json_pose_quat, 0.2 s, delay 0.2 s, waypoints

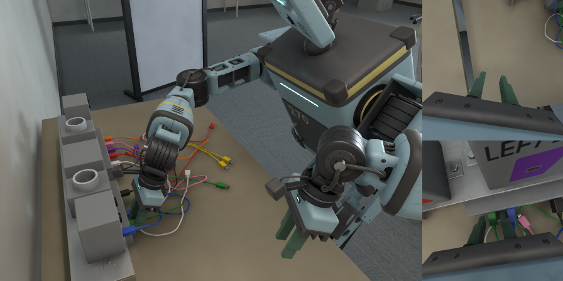R 670 29 45, 42 -1 -91, -2 -100 0, 32. L 446 353 197, 27 -11 -96, -34 -94 1, 32. Base. Camera 739 675 680, -34 -77 -53, -91 41 0
{"right": {"position": [0.670, 0.029, 0.045], "rotation": [0.002, 0.976, -0.007, 0.216], "gripper": 0.032}, "left": {"position": [0.446, 0.353, 0.197], "rotation": [0.031, 0.974, -0.171, 0.145], "gripper": 0.032}, "base": [0.000, 0.000, 0.000]}

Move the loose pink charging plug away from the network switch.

{"right": {"position": [0.646, 0.018, 0.073], "rotation": [-0.003, 0.977, -0.004, 0.213]}, "left": {"position": [0.446, 0.352, 0.196]}}
